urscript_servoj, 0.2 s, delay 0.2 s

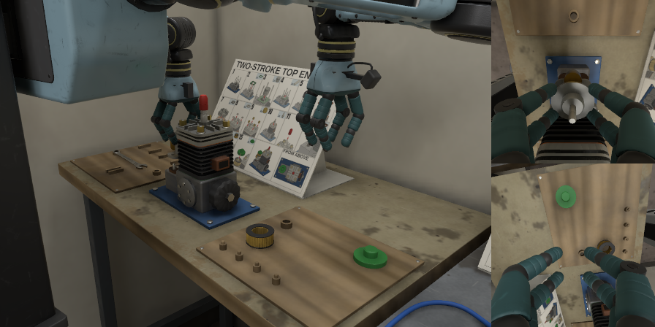R joints 69 67 -77 126 -100 89 78, 382 -234 194, 0 1 -100, -94 34 0, 26, tips 19 -20 130, 19 21 131, -19 21 131, -19 -21 131. L joints 90 44 -110 118 -100 72 63, 388 138 134, 0 0 -100, 98 -21 0, 37, tips 19 26 130, 19 -27 131, -19 -27 131, -19 26 131. Torso joints 842. Base. Camera -278 -561 412, 74 57 -34, 61 -79 0
servoj([1.2090, 1.1749, -1.3469, 2.2037, -1.7443, 1.5552, 1.3616]) # right
rq_move(196) # right
set_thumb([0.019, -0.020, 0.130]) # right
set_index([0.019, 0.021, 0.131]) # right
set_middle([-0.019, 0.021, 0.131]) # right
set_ring([-0.019, -0.021, 0.131]) # right
servoj([1.5630, 0.7756, -1.9216, 2.0568, -1.7496, 1.2609, 1.0973]) # left
rq_move(171) # left
set_thumb([0.019, 0.026, 0.130]) # left
set_index([0.019, -0.027, 0.131]) # left
set_middle([-0.019, -0.027, 0.131]) # left
set_ring([-0.019, 0.026, 0.131]) # left
set_torso([0.842])
set_base([0.000, 0.000, 0.0000])

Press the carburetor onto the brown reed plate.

rq_move(197) # right
set_thumb([0.019, -0.020, 0.131]) # right
set_index([0.019, 0.022, 0.131]) # right
set_ring([-0.019, -0.020, 0.131]) # right
servoj([1.5524, 0.7599, -1.9271, 2.0378, -1.7530, 1.2589, 1.0876]) # left
rq_move(204) # left
set_thumb([0.018, 0.006, 0.124]) # left
set_index([0.020, 0.005, 0.118]) # left
set_middle([-0.018, 0.005, 0.118]) # left
set_ring([-0.018, -0.005, 0.119]) # left
set_base([0.000, 0.000, -0.0001])
